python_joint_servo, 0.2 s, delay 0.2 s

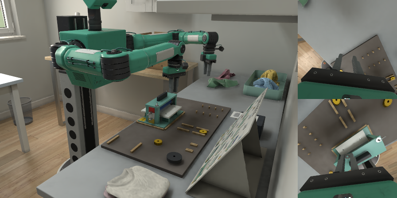R joints 93 16 -87 99 -87 94 -73, 531 21 168, 0 0 -100, -42 -91 1, 17. L joints 95 61 -88 99 94 -96 83, 586 377 184, -1 -1 -100, 70 -71 0, 32. Torso joints 555. Base. Camera 998 -1008 546, -48 80 -36, 86 51 1
right.servo_j([1.616, 0.285, -1.512, 1.721, -1.517, 1.637, -1.271])
right.gripper.move(0.017)
left.servo_j([1.662, 1.061, -1.534, 1.729, 1.637, -1.676, 1.453])
left.gripper.move(0.032)
torso.move(0.555)
base.move(0.000, 0.000, 0.000)

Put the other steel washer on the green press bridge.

right.servo_j([1.603, 0.131, -1.510, 1.779, -1.520, 1.629, -1.460])
right.gripper.move(0.000)
left.servo_j([1.662, 1.059, -1.535, 1.729, 1.637, -1.677, 1.455])
